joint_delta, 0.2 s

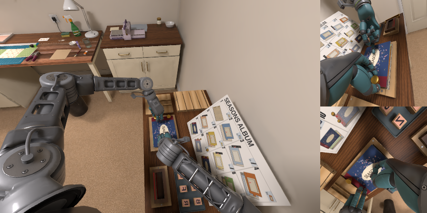R joints 63 2 -95 97 38 -59 -137, 408 253 79, 47 84 -26, -12 -24 -96, 0, tips 33 78 94, 29 109 121, 5 40 64, -10 37 58. L joints 60 73 -81 93 119 -63 -86, 450 356 32, 0 1 -100, 3 100 1, 24, tips 16 -27 124, 24 -66 125, 6 -67 125, -10 -40 61. Torso joints 436. Base. Head 48 55. Camera 209 54 686, 39 43 -82, 74 -67 0

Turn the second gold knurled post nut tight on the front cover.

R496502498498496505502500t500500500i501513494m500500500r500500500 L469581494610433709774497t499497500i500503500m500503500r500500504 B500500500
